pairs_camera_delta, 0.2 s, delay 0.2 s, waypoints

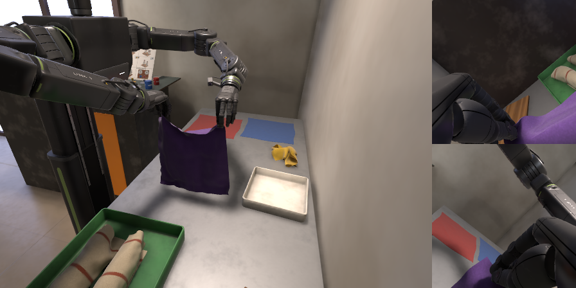R -180 -99 777, 18 55 81, 38 -80 46, 0, tips 12 37 104, 17 41 105, 2 39 106, -11 38 102, -23 40 91. L 11 -61 718, -11 99 13, 19 -10 98, 0, tips 12 -37 105, 15 -43 106, 4 -43 106, -11 -39 102, -23 -40 92. Base. Camera 1383, 3 -88 -48

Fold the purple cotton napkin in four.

R: position x=+0 y=+2 z=+5 grip=+1 thumb thumb_x=+4 thumb_y=+22 thumb_z=-11 index index_x=-1 index_y=-15 index_z=-7 middle middle_x=+2 middle_y=-7 middle_z=-4 ring ring_x=+0 ring_y=+1 ring_z=+0 little little_x=+0 little_y=+0 little_z=+0 | L: position x=+2 y=+2 z=+5 rotation rx=+0.8 ry=+0.1 rz=-0.1 thumb thumb_x=+4 thumb_y=-26 thumb_z=-12 index index_x=+2 index_y=+15 index_z=-6 middle middle_x=-1 middle_y=+7 middle_z=-4 ring ring_x=+0 ring_y=+0 ring_z=+0 little little_x=-1 little_y=-1 little_z=+0 | base forward=+0 left=+0 turn_left=+0.0
